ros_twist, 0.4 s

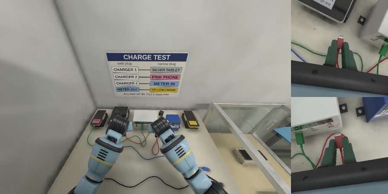R 508 -68 69, 52 -1 -86, -2 -100 0, 15. L 502 139 83, 50 10 -86, 21 -98 1, 11. Base. Camera 107 1 632, 81 0 -59, 0 -100 0

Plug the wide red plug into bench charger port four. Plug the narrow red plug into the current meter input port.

right_twist: {linear: {x: 0.024, y: 0.025, z: -0.024}, angular: {x: 0.01, y: -0.01, z: -0.02}}
right_gripper: {position: 0.000}
left_twist: {linear: {x: 0.000, y: 0.000, z: 0.000}, angular: {x: 0.00, y: 0.00, z: 0.00}}
left_gripper: {position: 0.000}
cmd_vel: {linear: {x: 0.000, y: 0.000}, angular: {z: 0.000}}
